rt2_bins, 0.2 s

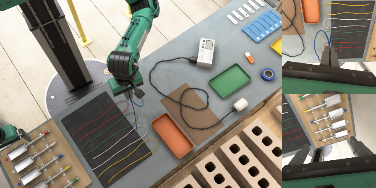R 487 -296 253, 0 0 -100, 0 -100 0, 110. L 520 155 276, 9 -1 -100, -5 -100 1, 2. Base. Camera 947 32 1252, -38 16 -91, 46 89 -4

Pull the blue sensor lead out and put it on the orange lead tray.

0 128 128 128 128 128 128 0 131 148 131 130 129 158 255 128 128 128
